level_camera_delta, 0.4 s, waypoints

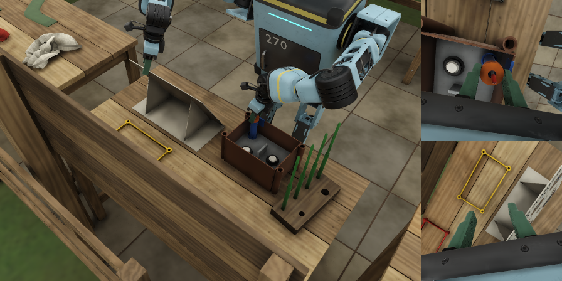R -236 801 1043, -31 95 -2, -8 -1 100, 53. L 177 1016 992, -15 98 14, 67 0 74, 35. Base. Camera 1195, 0 76 65, 100 0 0

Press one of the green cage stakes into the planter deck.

R500500500 L501500500500500499512 B500500500
